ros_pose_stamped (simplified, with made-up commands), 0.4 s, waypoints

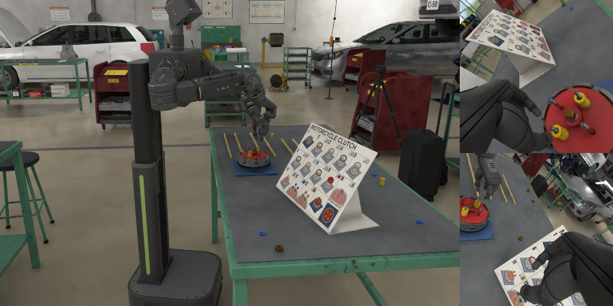R 455 -296 1138, 0 0 -100, 64 77 0, 15, tips 13 20 104, 13 58 105, 5 36 62, -8 34 55, -18 33 50. L 416 28 987, 0 0 -100, -66 75 0, 15, tips 13 -20 104, 13 -59 106, 5 -36 61, -8 -34 53, -18 -33 48. Base. Camera 538 -1776 1504, -13 94 -31, 99 14 0
right_pose: {position: {x: 0.4547, y: -0.2960, z: 1.1375}, orientation: {x: -0.341, y: -0.940, z: -0.002, w: 0.001}}
right_gripper: {position: 0.0145}
right_thumb: {thumb_x: 0.0127, thumb_y: 0.0201, thumb_z: 0.1045}
right_index: {index_x: 0.0129, index_y: 0.0582, index_z: 0.1053}
right_middle: {middle_x: 0.0050, middle_y: 0.0362, middle_z: 0.0624}
right_ring: {ring_x: -0.0082, ring_y: 0.0339, ring_z: 0.0551}
right_little: {little_x: -0.0178, little_y: 0.0326, little_z: 0.0504}
left_pose: {position: {x: 0.4162, y: 0.0283, z: 0.9872}, orientation: {x: -0.354, y: 0.935, z: -0.002, w: 0.001}}
left_gripper: {position: 0.0150}
left_thumb: {thumb_x: 0.0126, thumb_y: -0.0200, thumb_z: 0.1043}
left_index: {index_x: 0.0130, index_y: -0.0589, index_z: 0.1056}
left_middle: {middle_x: 0.0051, middle_y: -0.0364, middle_z: 0.0608}
left_ring: {ring_x: -0.0084, ring_y: -0.0343, ring_z: 0.0529}
left_little: {little_x: -0.0184, little_y: -0.0333, little_z: 0.0480}
base: {forward: 0.0000, left: 0.0000, turn_left: 0.000}

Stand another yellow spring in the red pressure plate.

right_pose: {position: {x: 0.4548, y: -0.2961, z: 1.1375}, orientation: {x: -0.341, y: -0.940, z: -0.001, w: 0.001}}
right_gripper: {position: 0.0147}
right_thumb: {thumb_x: 0.0132, thumb_y: 0.0204, thumb_z: 0.1044}
right_index: {index_x: 0.0128, index_y: 0.0581, index_z: 0.1052}
right_ring: {ring_x: -0.0082, ring_y: 0.0335, ring_z: 0.0553}
right_little: {little_x: -0.0176, little_y: 0.0327, little_z: 0.0505}
left_pose: {position: {x: 0.4204, y: 0.0401, z: 0.9881}, orientation: {x: -0.374, y: 0.927, z: -0.001, w: 0.000}}
left_gripper: {position: 0.0195}
left_thumb: {thumb_x: 0.0126, thumb_y: -0.0170, thumb_z: 0.1043}
left_index: {index_x: 0.0130, index_y: -0.0619, index_z: 0.1056}
left_middle: {middle_x: 0.0051, middle_y: -0.0365, middle_z: 0.0624}
left_ring: {ring_x: -0.0084, ring_y: -0.0342, ring_z: 0.0557}
left_little: {little_x: -0.0177, little_y: -0.0331, little_z: 0.0492}
base: {forward: 0.0000, left: -0.0001, turn_left: 0.000}
